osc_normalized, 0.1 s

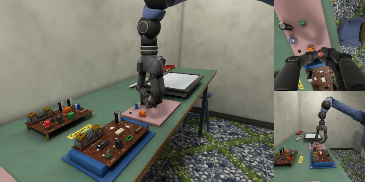R 634 31 85, 0 -2 -100, -99 14 0, 5, tips 0 -15 177, 15 14 178, -15 11 178. Camera 279 473 311, 65 -69 -31, -73 -69 -1

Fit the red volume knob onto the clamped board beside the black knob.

[-0.051, 0.168, 0.013, -0.001, 0.012, 0.110, 1.00, 0.000, 0.000, 0.000, 0.000, 0.000, 0.000, 0.000, 0.000, 0.000]
